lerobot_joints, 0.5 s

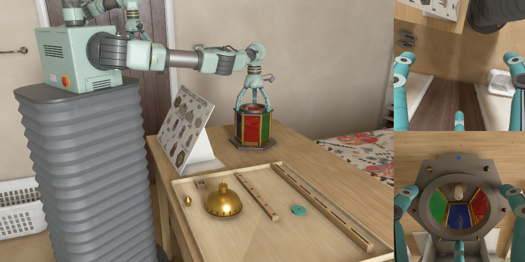R joints 78 30 -72 46 -142 112 -51, 646 -331 960, -1 0 -100, -87 -50 1, 138, tips 0 -78 147, 67 38 147, -67 38 147. L joints 118 43 -91 114 -106 121 -136, 410 190 1204, 0 0 -100, -98 -22 0, 142, tips 0 82 147, 71 -41 147, -71 -41 147. Torso joints 435. Base. Camera -514 -1110 1371, 67 66 -35, 69 -72 -4
{"right_j1.pos": 78.2, "right_j2.pos": 29.8, "right_j3.pos": -72.1, "right_j4.pos": 46.3, "right_j5.pos": -142.2, "right_j6.pos": 111.7, "right_j7.pos": -51.4, "right_grip.pos": 97, "right_thumb_x.pos": 0.0, "right_thumb_y.pos": -77.6, "right_thumb_z.pos": 146.7, "right_index_x.pos": 67.0, "right_index_y.pos": 38.0, "right_index_z.pos": 147.0, "right_middle_x.pos": -66.8, "right_middle_y.pos": 37.9, "right_middle_z.pos": 147.1, "left_j1.pos": 117.5, "left_j2.pos": 42.9, "left_j3.pos": -91.1, "left_j4.pos": 113.9, "left_j5.pos": -105.7, "left_j6.pos": 120.7, "left_j7.pos": -136.2, "left_grip.pos": 100, "left_thumb_x.pos": 0.0, "left_thumb_y.pos": 82.0, "left_thumb_z.pos": 146.6, "left_index_x.pos": 71.1, "left_index_y.pos": -41.0, "left_index_z.pos": 146.5, "left_middle_x.pos": -71.1, "left_middle_y.pos": -41.0, "left_middle_z.pos": 146.5, "t1.pos": 434.9, "forward.pos": 0.0, "left.pos": 0.0, "turn_left.pos": 0.0}

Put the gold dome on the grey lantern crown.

{"right_j1.pos": 80.0, "right_j2.pos": 38.0, "right_j3.pos": -73.2, "right_j4.pos": 61.1, "right_j5.pos": -141.7, "right_j6.pos": 117.5, "right_j7.pos": -47.8, "right_grip.pos": 88, "right_thumb_x.pos": 0.0, "right_thumb_y.pos": -67.9, "right_thumb_z.pos": 146.5, "right_index_x.pos": 59.4, "right_index_y.pos": 33.7, "right_index_z.pos": 146.6, "right_middle_x.pos": -59.1, "right_middle_y.pos": 34.3, "right_middle_z.pos": 146.7, "left_j1.pos": 117.5, "left_j2.pos": 42.9, "left_j3.pos": -91.1, "left_j4.pos": 114.0, "left_j5.pos": -105.7, "left_j6.pos": 120.7, "left_j7.pos": -136.0, "left_grip.pos": 100, "left_thumb_x.pos": 0.0, "left_thumb_y.pos": 82.0, "left_thumb_z.pos": 146.6, "left_index_x.pos": 71.1, "left_index_y.pos": -41.0, "left_index_z.pos": 146.5, "left_middle_x.pos": -71.1, "left_middle_y.pos": -41.0, "left_middle_z.pos": 146.5, "t1.pos": 434.9, "forward.pos": 0.0, "left.pos": 0.0, "turn_left.pos": 0.0}
